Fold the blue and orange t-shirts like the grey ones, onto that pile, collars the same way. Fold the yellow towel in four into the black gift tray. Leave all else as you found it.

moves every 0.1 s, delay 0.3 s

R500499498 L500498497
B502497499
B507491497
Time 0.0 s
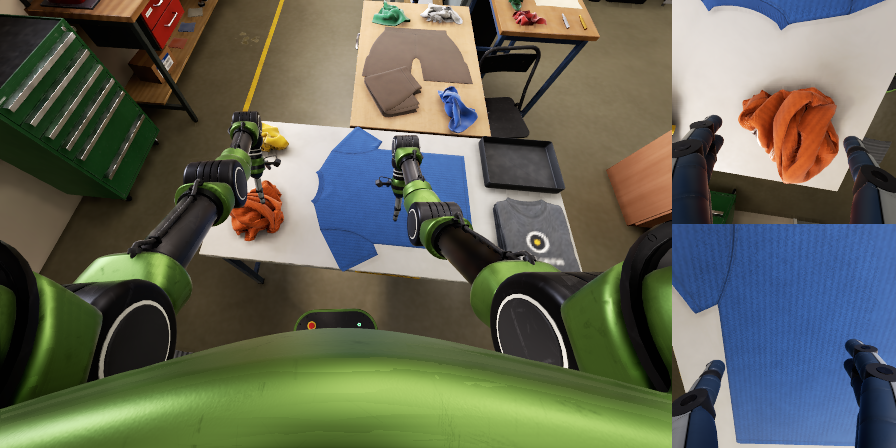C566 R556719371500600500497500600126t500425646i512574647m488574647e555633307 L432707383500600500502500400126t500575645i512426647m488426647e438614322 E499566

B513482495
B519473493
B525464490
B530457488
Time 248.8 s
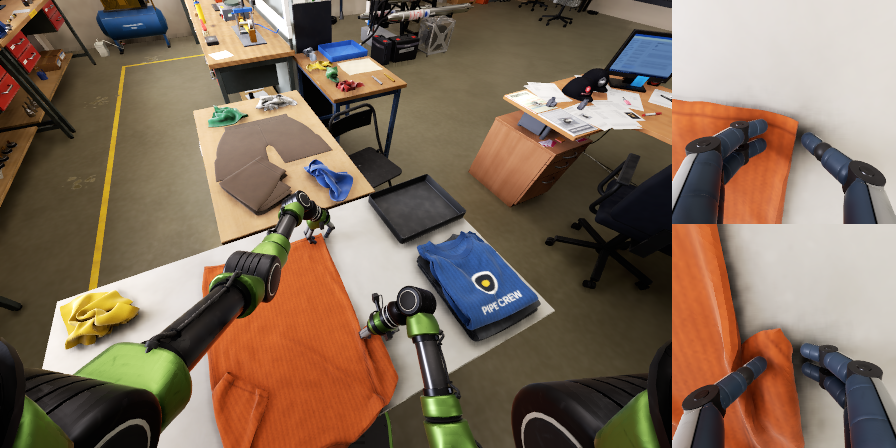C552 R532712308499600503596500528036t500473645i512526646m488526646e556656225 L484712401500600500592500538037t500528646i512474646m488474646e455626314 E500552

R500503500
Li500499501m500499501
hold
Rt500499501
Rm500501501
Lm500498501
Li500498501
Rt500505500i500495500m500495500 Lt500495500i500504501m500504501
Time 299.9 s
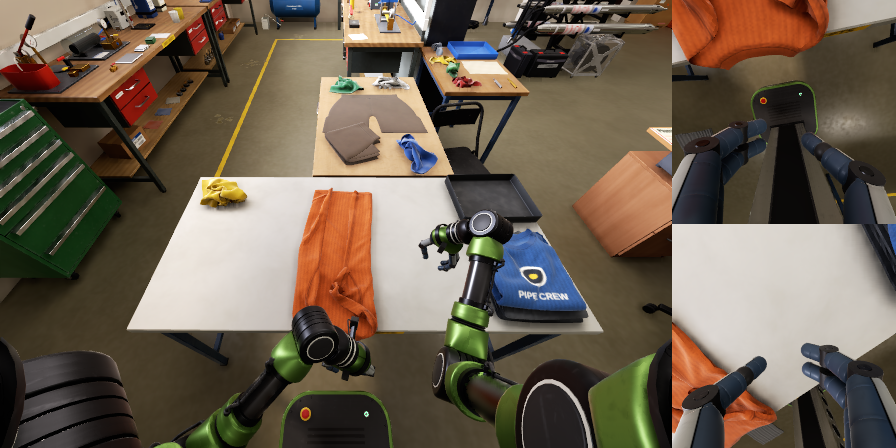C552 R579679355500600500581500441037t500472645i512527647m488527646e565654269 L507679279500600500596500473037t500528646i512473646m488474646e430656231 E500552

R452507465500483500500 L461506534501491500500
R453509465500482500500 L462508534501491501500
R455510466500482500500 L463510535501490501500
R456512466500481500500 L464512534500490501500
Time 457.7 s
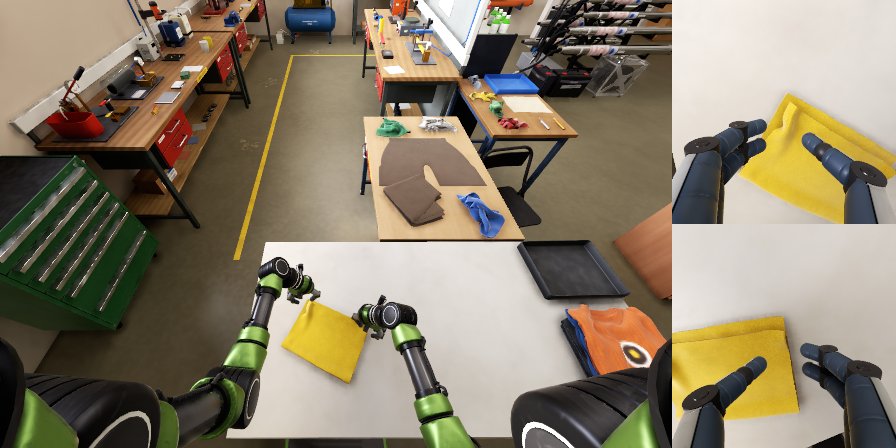C552 R527730317500600501588500452036t500473645i512526647m488527647e558656225 L469731344501600501600499500038t500528645i512473646m488474646e446657259 E500552

hold
L500499500
hold
hold
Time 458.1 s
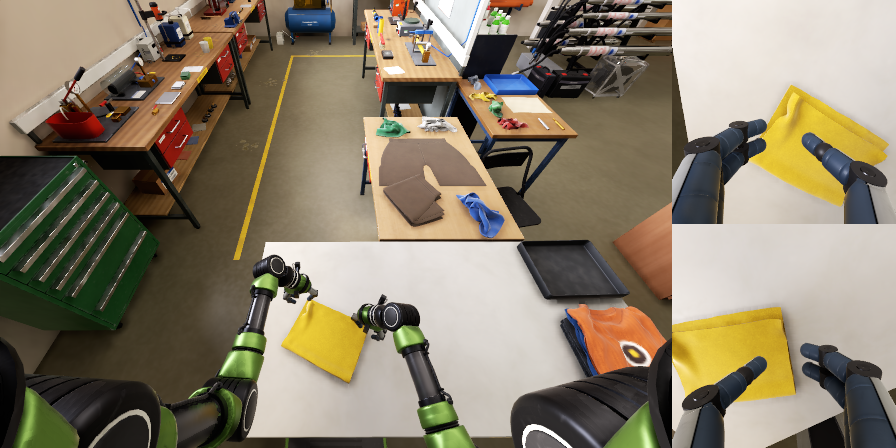C552 R527726315500600500588500452036t500473645i512526647m488527647e559656223 L468727343501600501600499500038t500528645i512473646m488474646e445657257 E500552

hold
R499499498 L501498498
hold
hold
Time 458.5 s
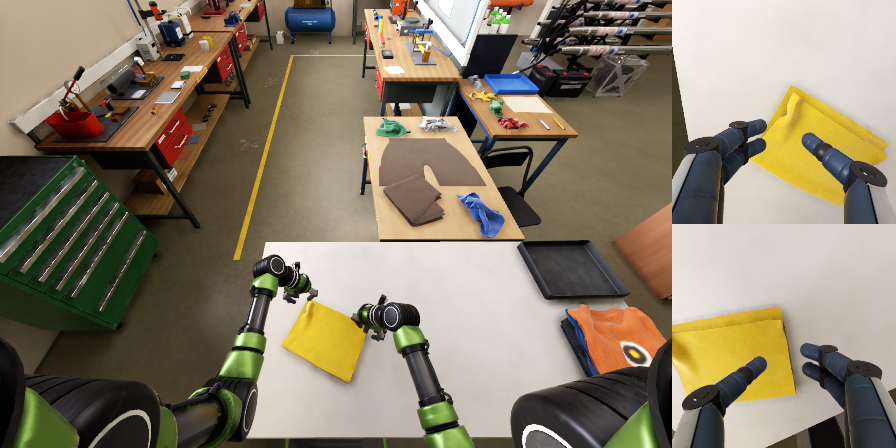C552 R527726315500600500588500452036t500473645i512526647m488527647e559656223 L468727343501600501600499500038t500528645i512473646m488474646e445657257 E500552

hold
hold
B499498502
B496492507
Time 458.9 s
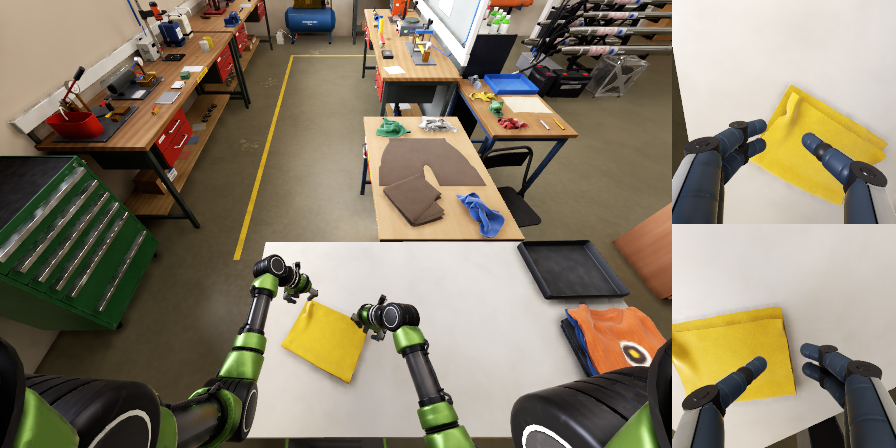C552 R527726315500600500588500452036t500473645i512526647m488527647e559656223 L468726343501600501600499500038t500528645i512473646m488474646e445657257 E500552

B492485512
L502499497 B489478518
B486472523
B483466529
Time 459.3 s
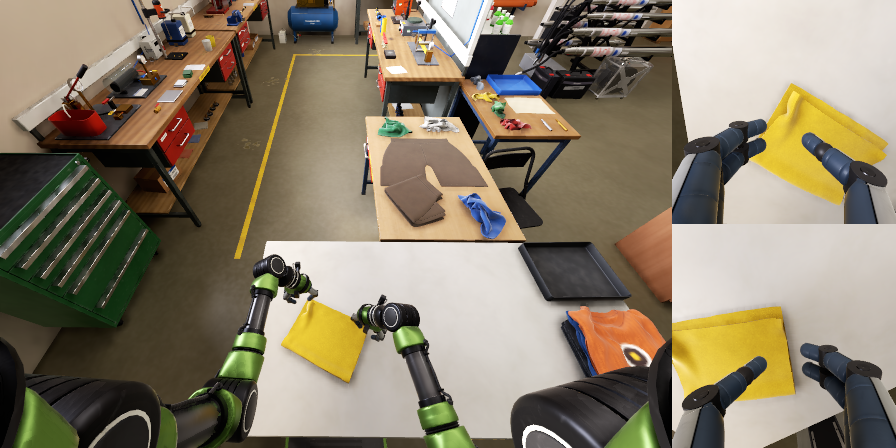C552 R527726315501600500588500452036t500473645i512526647m488527647e560656222 L469726342501600500600499500038t500528645i512473646m488474646e446657257 E500552

B481461533
B479456538
B476451541
B474446545
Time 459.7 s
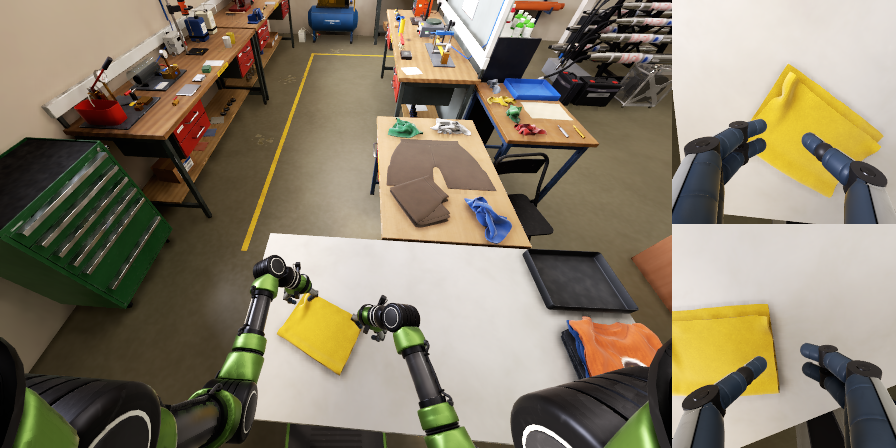C552 R527726315500600500588500452036t500473645i512526647m488527647e558656223 L469726342501600501600499500038t500528645i512473646m488474646e444657258 E500552

B473442548
B472440550
B471438552
B470436554
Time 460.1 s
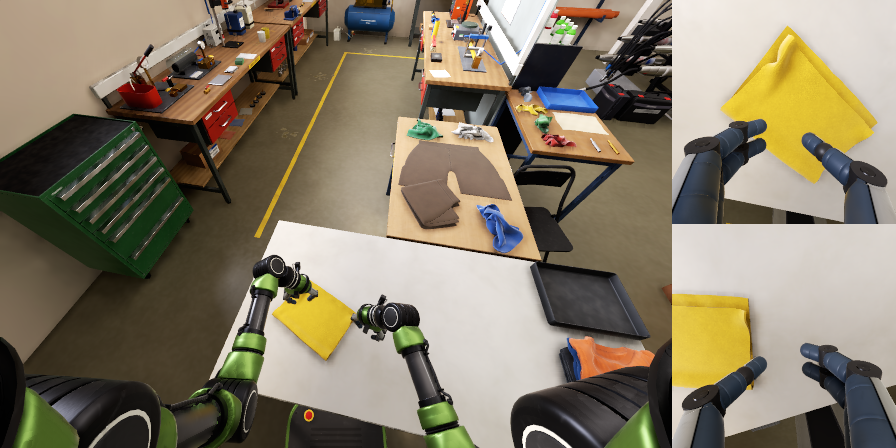C552 R527726315501600500588500452036t500473645i512526647m488527647e557656223 L469726342501600500600499500038t500528645i512473646m488474646e444657259 E500552

B469435554
B470435554
B470436554
B471437553
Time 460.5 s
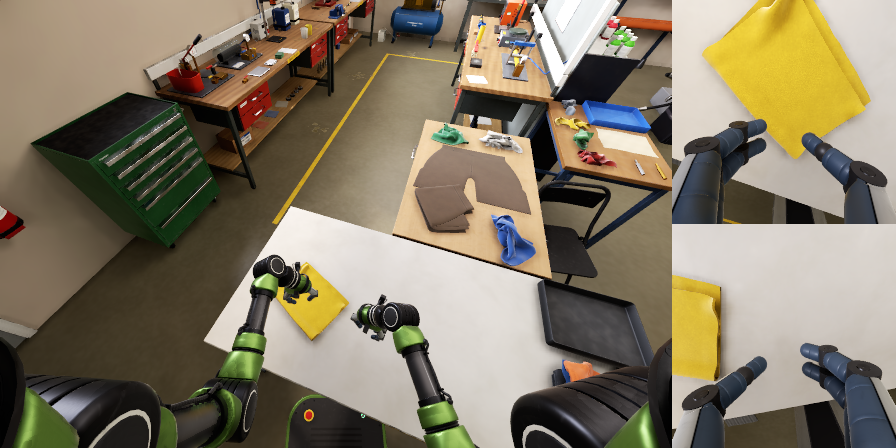C552 R527726315500600500588500452036t500473645i512526647m488527647e556656224 L469726343501600501600499500038t500528645i512473646m488474646e443657260 E500552

B471439551
B473442548
B474446545
B476450542
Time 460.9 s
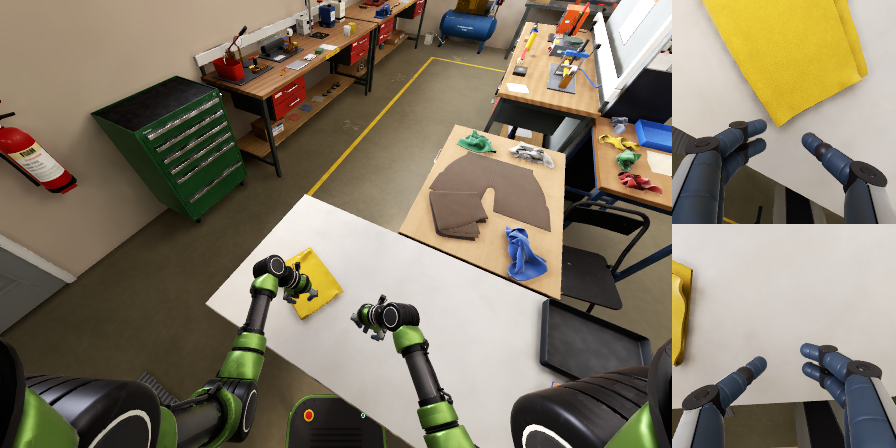C552 R527726316500600500588500452036t500473645i512526647m488527647e556656224 L468726343501600501600499500038t500528645i512473646m488474646e443657260 E500552

B478455539
B480460534
B483465529
B486471524
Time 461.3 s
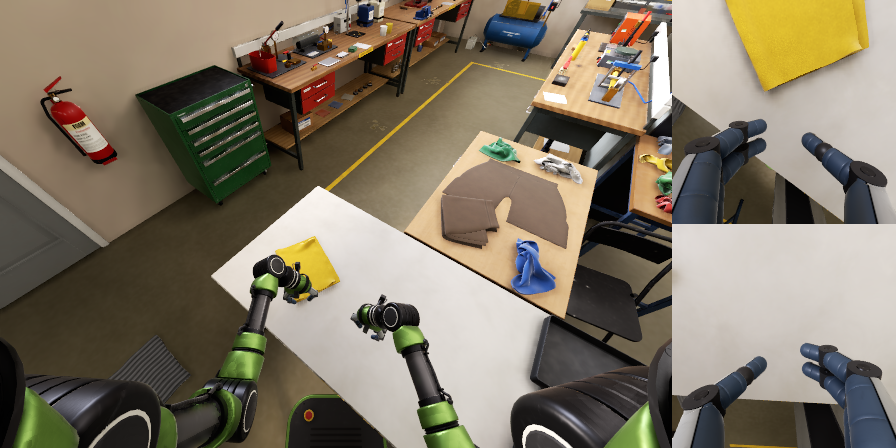C552 R526726316500600500588500452036t500473645i512526647m488527647e556656224 L468726343501600501600499500038t500528645i512473646m488474646e443657260 E500552

B489478520
B491484514
R497500500500500500500 B495490508
hold
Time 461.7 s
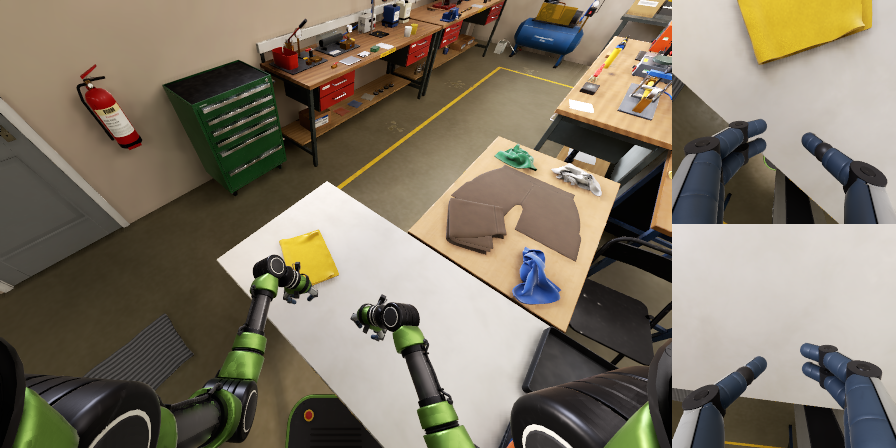C552 R526726316500600500588500452036t500473645i512526647m488527647e557656224 L468726343500600501600500500038t500528645i512473646m488474646e443657259 E500552

hold
R491495515m500499500 L496496506500493500500t500499500i500501500
R485491528500501500500 L494491511500485500500t500497500i500502500m500502500
R480487539 L493487515500479500500t500501500i500500501m500500501
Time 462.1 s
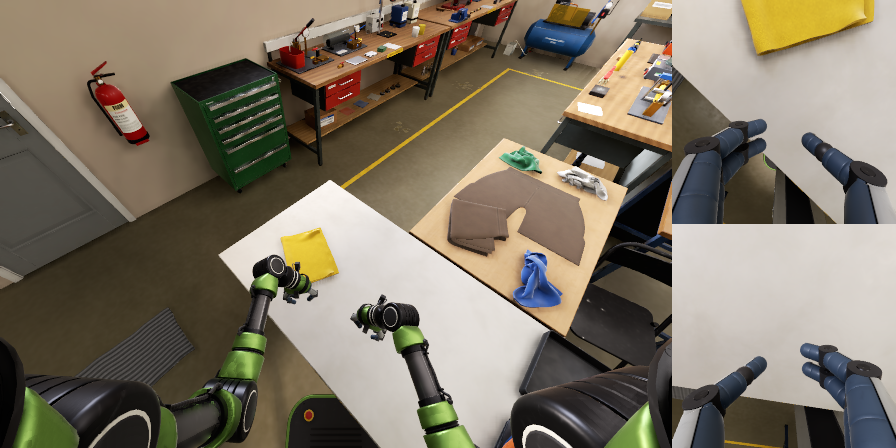C552 R526726315500600500588500452036t500473645i512526647m488527647e559656223 L468726343501600501600499500038t500528645i512473646m488474646e445657257 E500552

R479486542500502500500 L493485516500477500500t500496499i500504499m500504499
R478485544 L493485517500477500500t500501500i500501500m500499500
R477485544500502500500 L492485517500477500500i500499500m500499500
R476485544 L492486517500477500500i500498501
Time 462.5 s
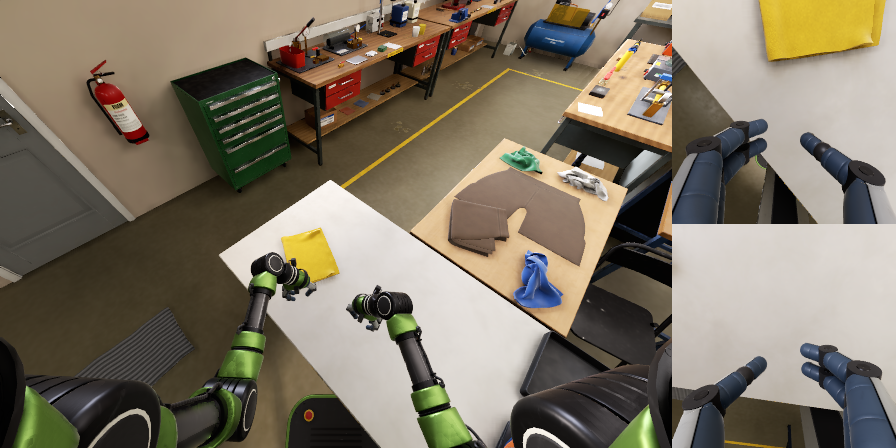C552 R522724324500600500587500451036t500473645i512526647m488526647e558657230 L467724346500600500599500516036t500527645i512474647m488474647e445657257 E500552

R477485544500502500500 L492486517500477500500i500499500
R477485544 L492486517501477500500
R478485544500502500500 L492485517501477500500
R478485544 L492485516500476500500
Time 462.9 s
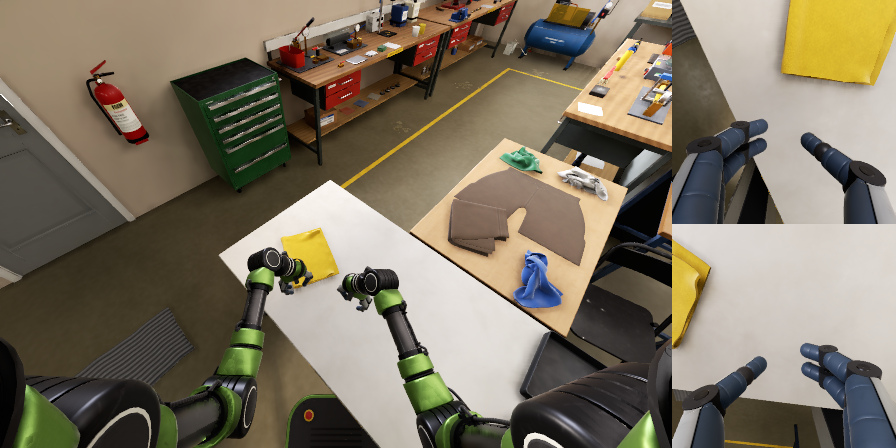C552 R514718341500600500586500449036t500473645i512526647m488526647e553658249 L464719353500600500589500545036t500527645i512474647m488474647e445657258 E500552

R478485544501502500500 L493485516500476500500
R477485544 L493485517500477500500
R477486544 L493486517501477501500
R477485544500502500500 L492486517500477501500
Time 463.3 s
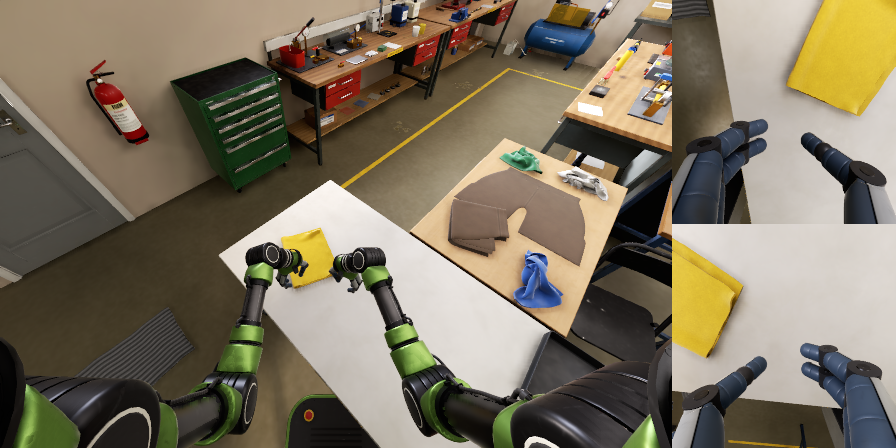C552 R507714354500600499585499448036t500473645i512526647m488526647e549656261 L461714358501600500576500565036t500527645i512474646m488474647e445657259 E500552

R478485543 L492486516500477500500
R478485544 L492485517500477500500
R479486541501501501500 L493486516501478500500
R485489529501501501500 L495489511501484501500
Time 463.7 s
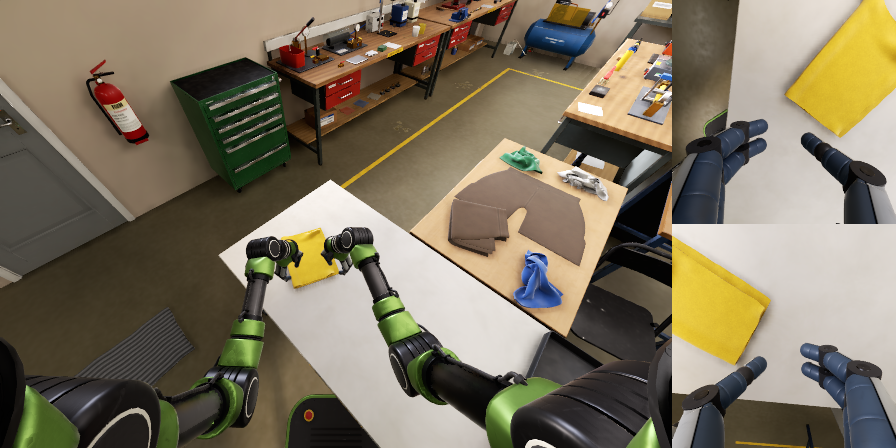C552 R499710369501600500584499446036t500473645i512526647m488526647e544651276 L459710363500600500556500583036t500527645i512474646m488474647e445656262 E500552

R492493515 L498494505
hold
hold
L501499499500500500500
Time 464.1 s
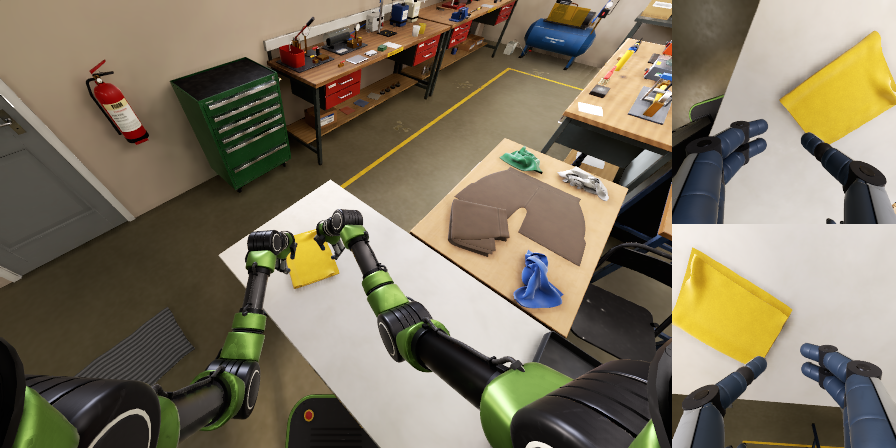C552 R493706381500600500584500445036t500473645i512526647m488526647e538643289 L457706368500600500536500593036t500527645i512474646m488474647e446655265 E500552

hold
hold
hold
hold
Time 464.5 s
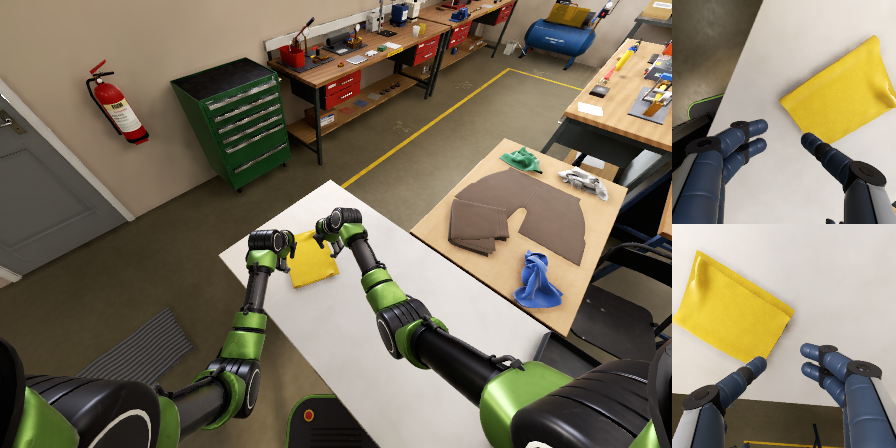C552 R492706382500600500583500445036t500473645i512526647m488526647e537643291 L457706369500600500535500594036t500527645i512474646m488474647e446655266 E500552

R501499499 L501500498
R502499499
hold
R501500499
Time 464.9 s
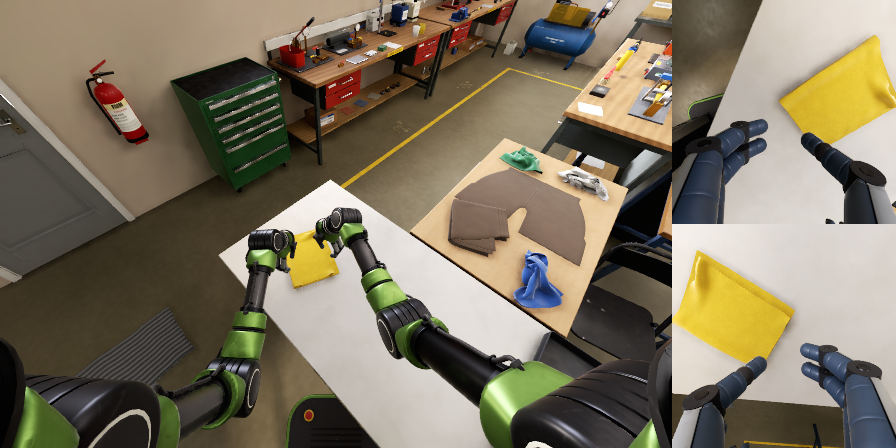C552 R493706382500600500583500445036t500473645i512526647m488526647e537643291 L457706369500600500535500594036t500527645i512474646m488474647e446655265 E500552

hold
hold
hold
R500500499 L500501499
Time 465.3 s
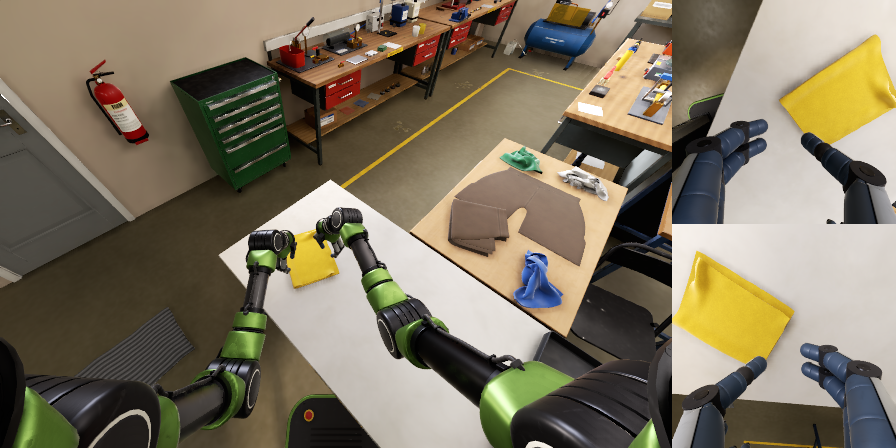C552 R493706382500600500583500445036t500473645i512526647m488526647e537643291 L457706369500600500535500594036t500527645i512474646m488474647e446655265 E500552

R501505499e499504502 L500505499e500505503
R501512499e499512502 L500512499e500513503
R501520499e499520502 L501520499e500521502
R500527499e499524502 L501527499e500525502
R500531499e499525503 L501532499e500526502
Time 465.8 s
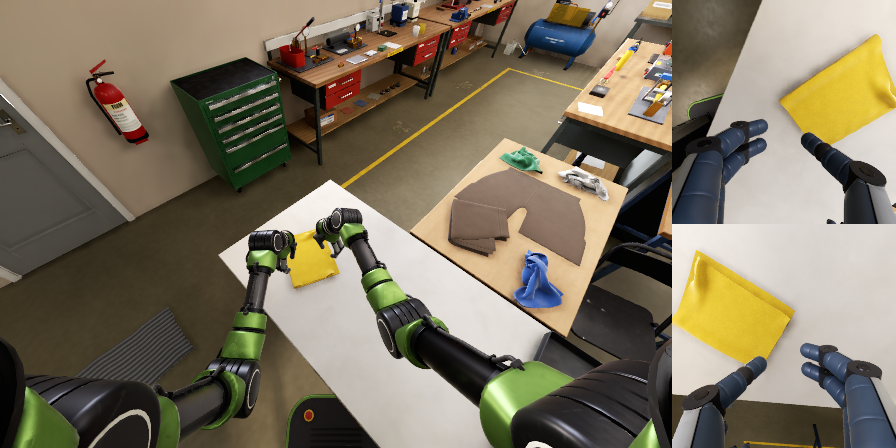C552 R493706382500600500583500445036t500473645i512526647m488526647e537642291 L457706369500600500535500594036t500527645i512474646m488474647e446655265 E500552

R500530499e499525502 L500530499e500526502
R500528499e499525502 L500528499e500526502
R501526499e499525502 L500526499e500526502
R501524498e499525502 L501525499e500526502
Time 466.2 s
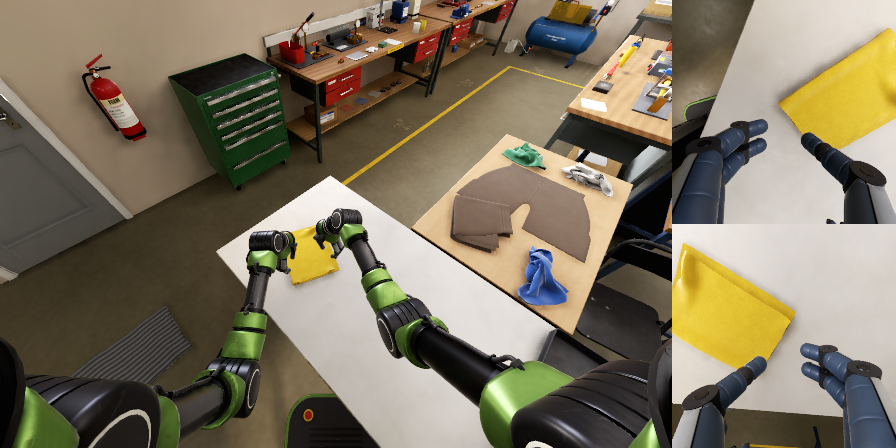C552 R493707382500600500583500445036t500473645i512526647m488526647e537641291 L457708369500600500535500594036t500527645i512474646m488474647e446654265 E500552

R501524499e499525502 L501524499e500526502
R501525499e499525502 L501524499e500526502
R500525499e499525502 L500525499e500526502
R500526499e499525502 L500526499e500526502
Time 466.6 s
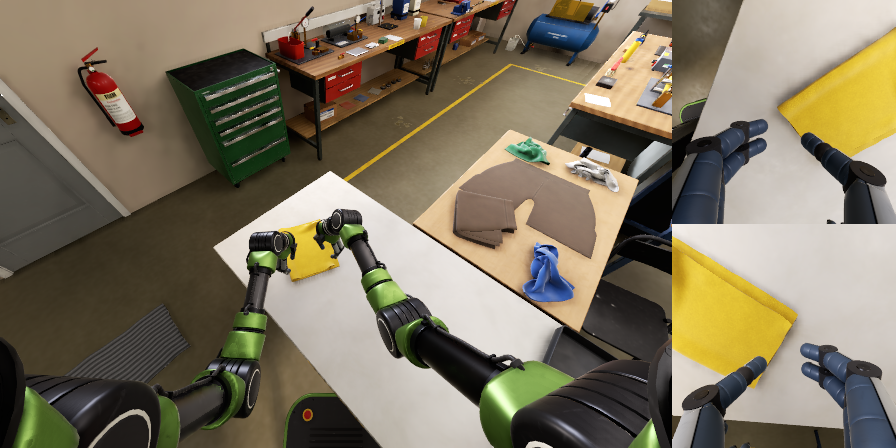C552 R493707382500600500583500445036t500473645i512526647m488526647e537641291 L457708369500600500535500594036t500527645i512474646m488474647e446654265 E500552

R500525499e499525502 L500526499e500526502
R501525499e499525502 L501525499e500526502
R501525499e499525502 L501525499e500526502
R501522499e500526501 L501522499e500526502
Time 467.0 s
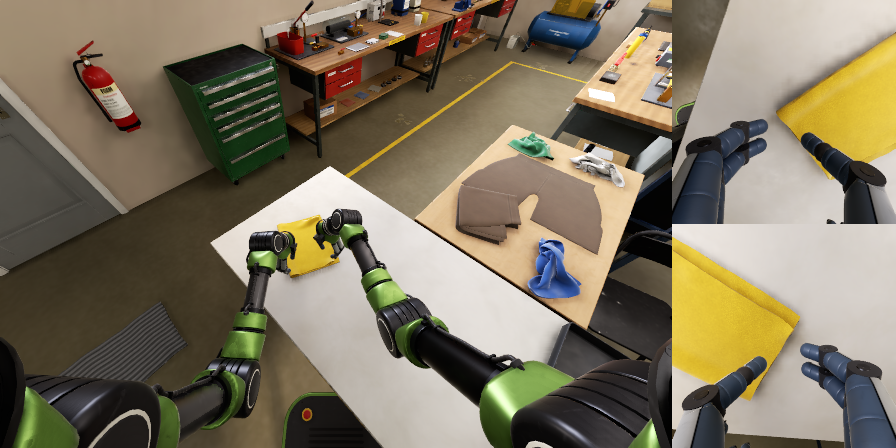C552 R493708382500600500583500445036t500473645i512526647m488526647e537642291 L457708369500600500535500594036t500527645i512474646m488474647e446655265 E500552

R500517498e500524501 L500516499e500524502
L500509499
R500503499 L500503499
hold
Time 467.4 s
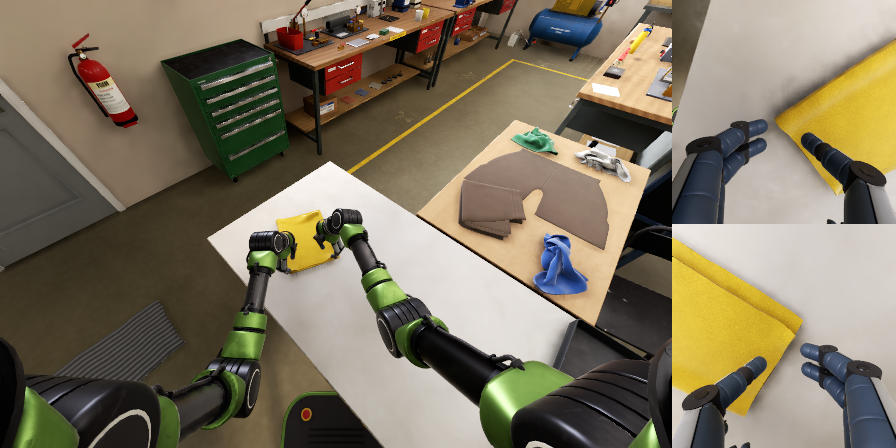C552 R493707382500600500583500445036t500473645i512526647m488526647e537642291 L457707369500600500535500594036t500527645i512474646m488474647e446655265 E500552

hold
R501510499502500502500 L501509499503500499500
R501520498504500505500 L501519499506500498500
R502528497505501508500 L501527498509500497500
R502528498505501508500 L500527498509500497500
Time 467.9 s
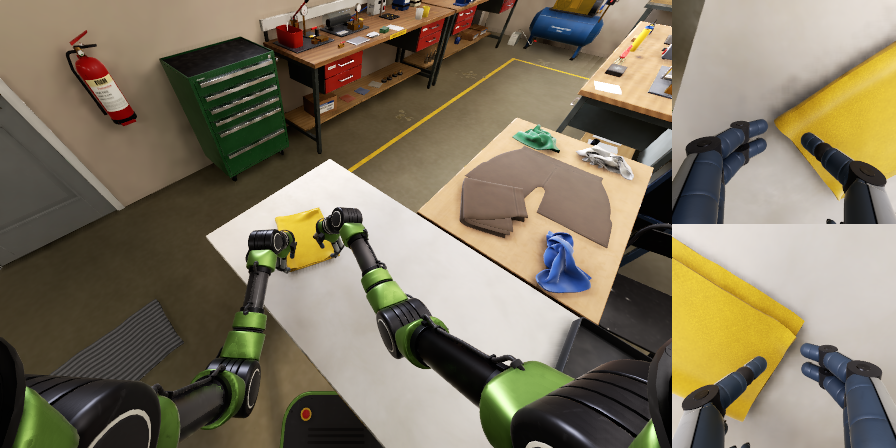C552 R493706382500600500583500445036t500473645i512526647m488526647e538643291 L457706369500600500535500594036t500527645i512474646m488474647e446655265 E500552

R501520498504501506500 L500519498507500497500
hold
hold
L500501500
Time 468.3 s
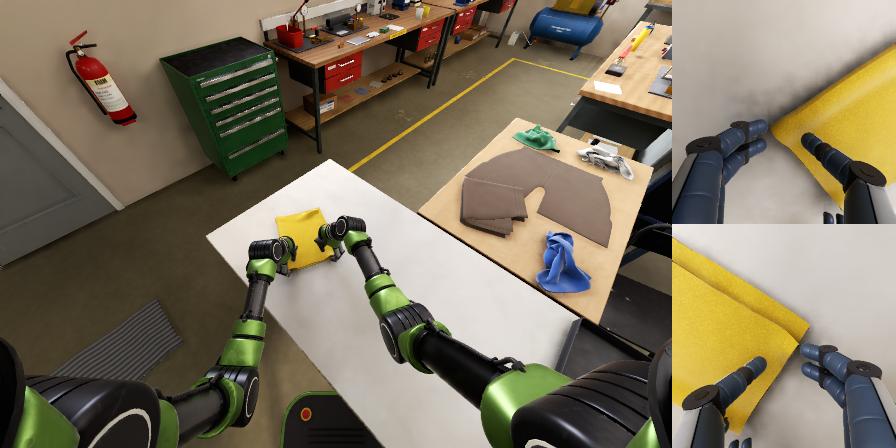C552 R493714382492600505583509445036t500473645i512526647m488526647e540644289 L457714369503600509535490593036t500527645i512474646m488474647e445656260 E500552

hold
R501499499
hold
R501500499 L501500499
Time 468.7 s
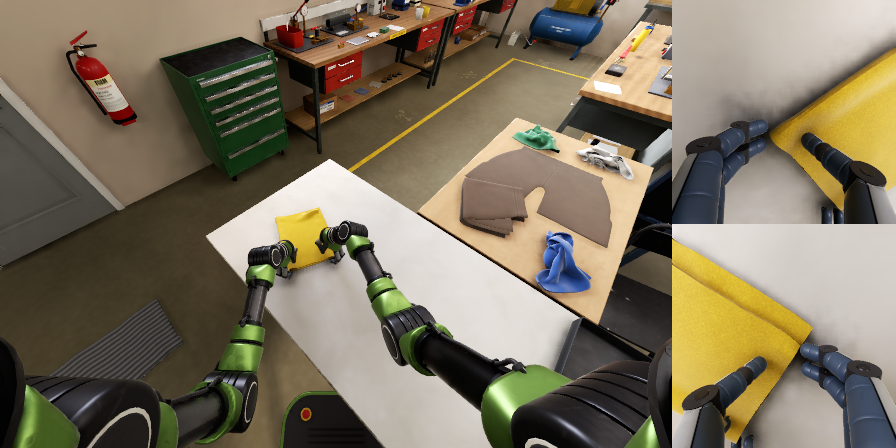C552 R493716382490599506582512445036t500473645i512526647m488526647e540645288 L457716369504599511535488593036t500527645i512474646m488474647e445656260 E500552

R500502499500499500500 L501501499
R500503500 L501503499
R500504500 L500504500
R500505499 L500504500
R500505499 L500504500
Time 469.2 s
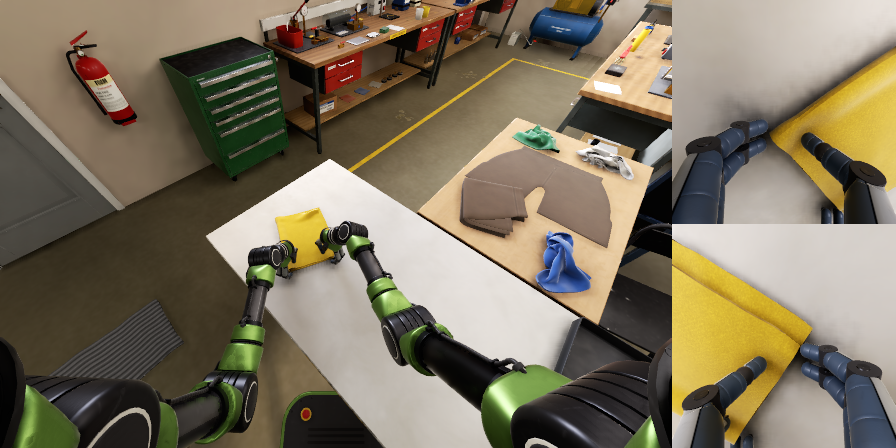C552 R493716382490599506583512445036t500473645i512526647m488526647e540645288 L457716369505599511535488593036t500527645i512474646m488474647e445656260 E500552

R500505499 Lt500500501
Rt500501500
R500504499
hold
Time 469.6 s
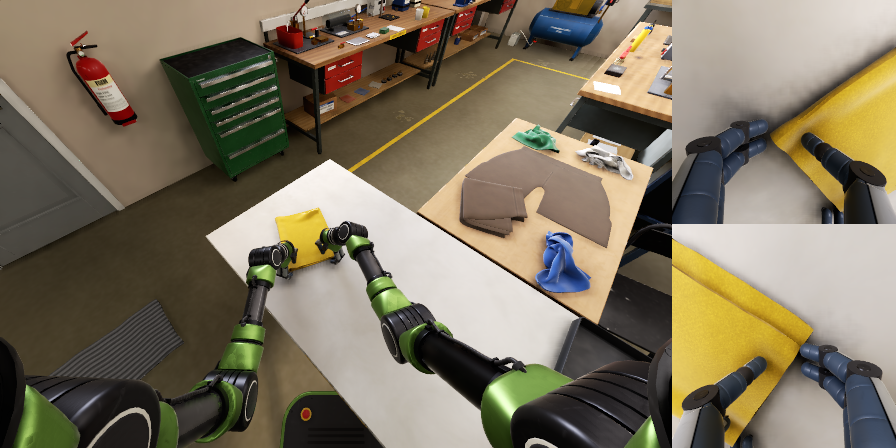C552 R493717383490599507583512445036t500473645i512526646m488526646e539644290 L457717370504599511535488593036t500527645i512475646m488474646e445656261 E500552

hold
R499504499t500504500i500497500m500496500 L501504500t500495500i500503501m500504501
Ri500496500 Lt500494500i500504501
R498505500t500505500m500496500 L501505500i500504500m500505500
R498504500t500505500i500496500m500496500 L501505500t500494500i500505500m500505500
R498504500t500505500i500496501m500496501 Lt500494500i500505500m500505500
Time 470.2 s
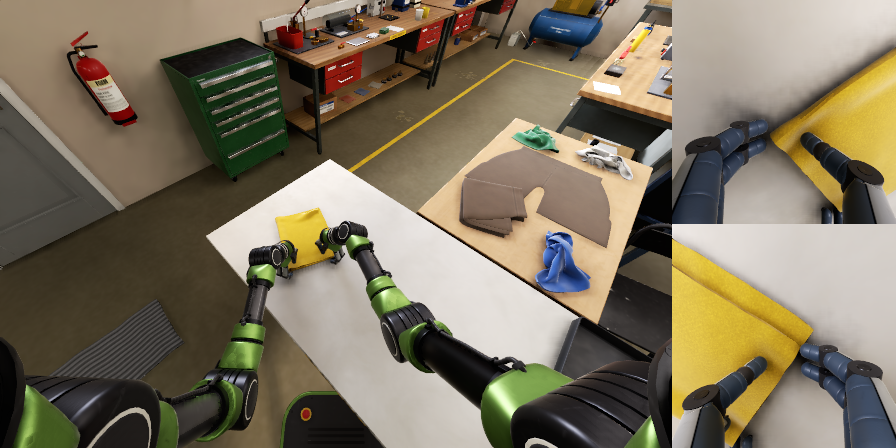C552 R493717383491599506583511445035t500474645i512526646m488525646e539644291 L457717370504599511535488593035t500526646i512475646m488474646e445656262 E500552

Rt500505500m500496501 L500505500t500493499i500505500m500505500
R499505499t500505500i500496500m500496500 L500505500t500498499i500504500m500505500
R499505499t500505500i500496500m500495500 Li500504500m500505500
R499505500t500499500i500496500m500495500 L500505499i500504500m500504500
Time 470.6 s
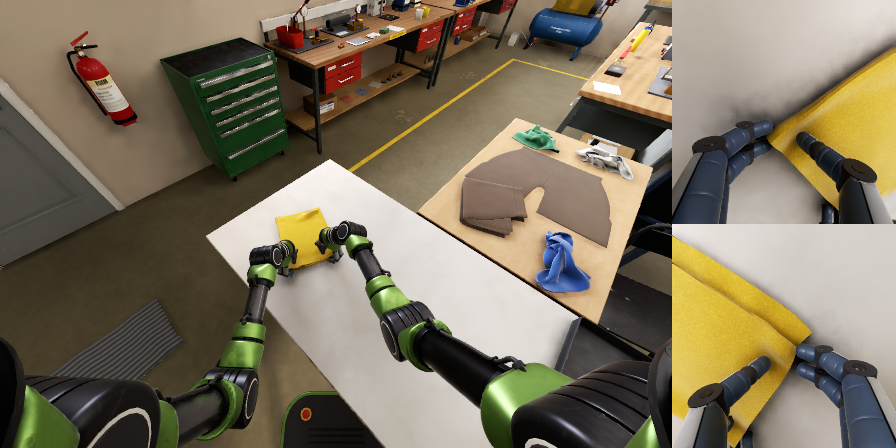C552 R492717384490599507583512445025t500478645i512521646m488520646e539644291 L457717371505599512535488593024t500521646i512480646m488480646e445656262 E500552

Rt500499500i500496500m500495500 Li500504500m500504500
R499506499i500496500m500495500 L500505500i500504500m500504500
Ri500496500m500495500 Lt500501500i500504500m500504500
R499505499i500496500m500495500 L500504500i500504501m500504501
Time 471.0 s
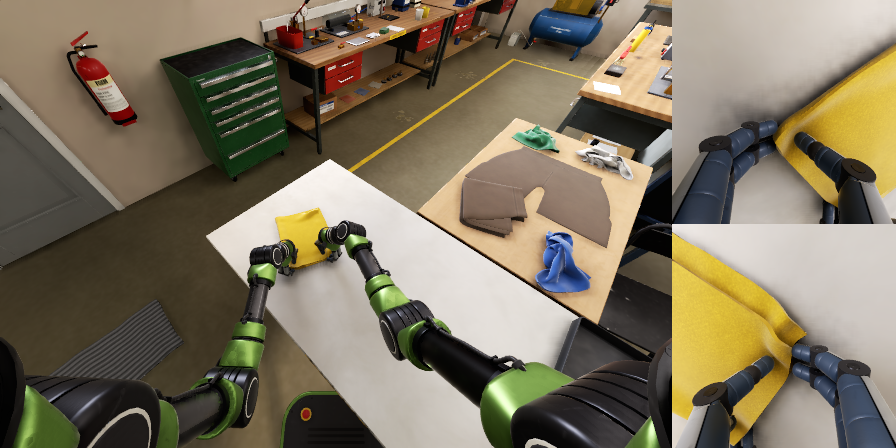C552 R491717384490599507583512445018t500481645i512516646m488515647e539643291 L457717371505599512535487593017t500520645i512485646m488486646e445656262 E500552

Ri500496501m500495500 Li500504501m500504501
Ri500496500m500495500 Lt500502501i500504501m500504501
Ri500495500m500494500 Li500505500m500505500
Ri500495500m500494500 Li500505500m500506500
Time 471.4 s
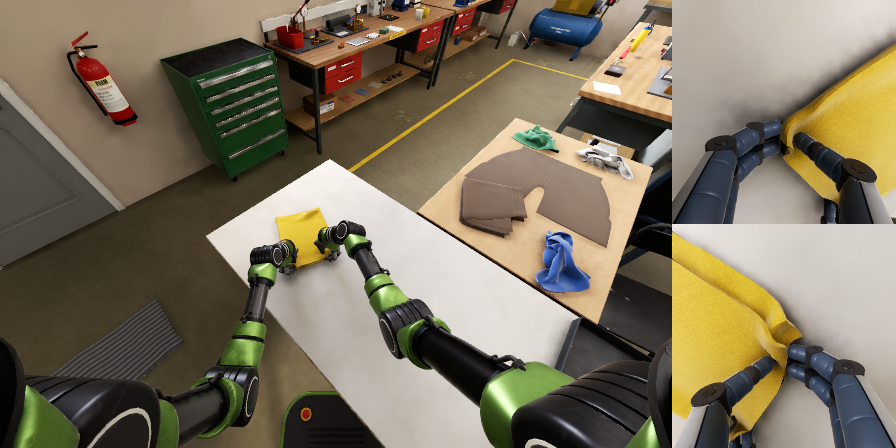C552 R491718385490599507583512445013t500481645i512512646m488510647e538643292 L457718372505599512535487593012t500519645i512490646m488490646e445656263 E500552

Ri500495500m500494500 Li500505500m500506500
Ri500495500m500494500 Li500503500m500502500
Ri500494500m500496499 L500504499t500489497i500509496m500508496
Rt500504499i500495498m500494497 Lt500478490i500516490m500516490
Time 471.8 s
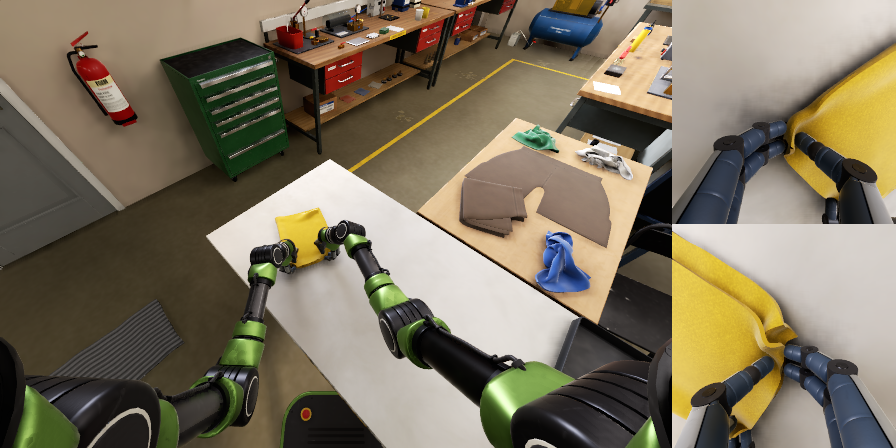C552 R491718385490599507583512445009t500481645i512508647m488506647e538643292 L457718372505599512535487593007t500520645i512495647m488496647e445656263 E500552

Rt500517494i500487493m500486492 Lt500470484i500522486m500522486
Rt500527487i500480488m500478487 Lt500472485
Rt500529485i500480487m500477486
hold
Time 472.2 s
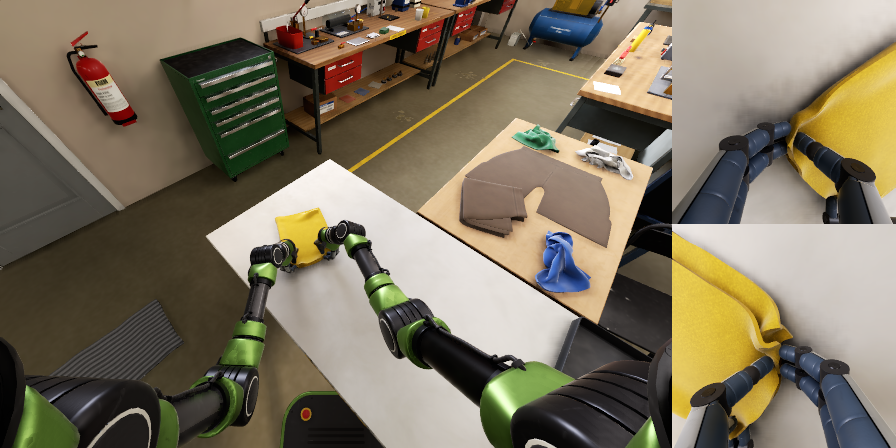C552 R491718385490599507583512445005t500480645i512503647m488502647e538643292 L458718372505599512535487593001t500517644i512499646m488500646e445656263 E500552

R501503498
R501496498t500526487 L500495498
R501487498 L500487498
R501479498 L500478498
R501473499 L500473498
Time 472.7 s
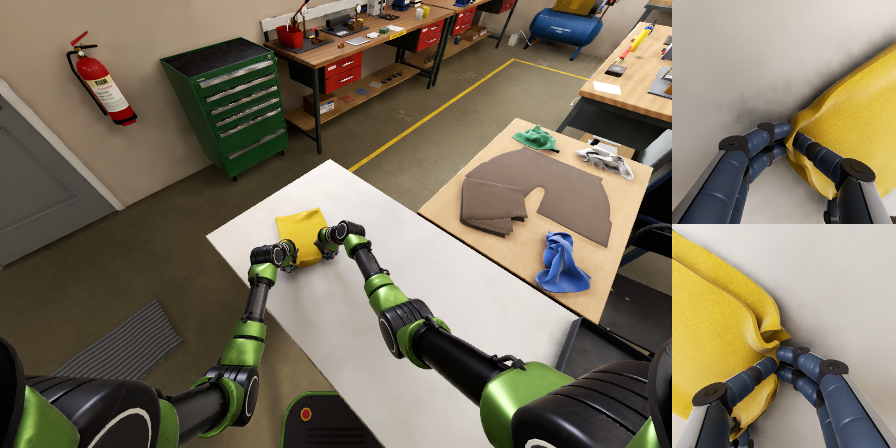C552 R490718384490599507583512445000t500484643i512500645m488497645e538643292 L458718372505599512535487593000t500516643i512499645m488501645e445656263 E500552

R500471498 L500471498
R500472498 L500473498
R500480499 L500480499
hold
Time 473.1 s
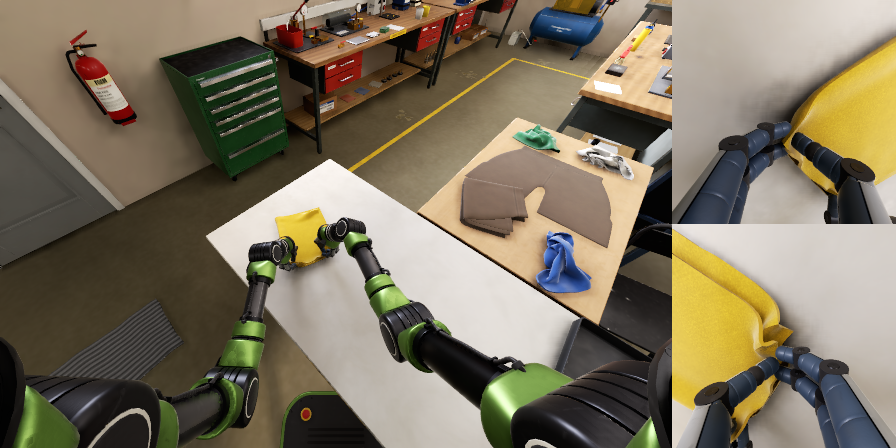C552 R491713383490599506583512445000t500486643i512500645m488496644e539644289 L458712371505599511535488593000t500516643i512499645m488501645e446656261 E500552

hold
R501498499
hold
hold
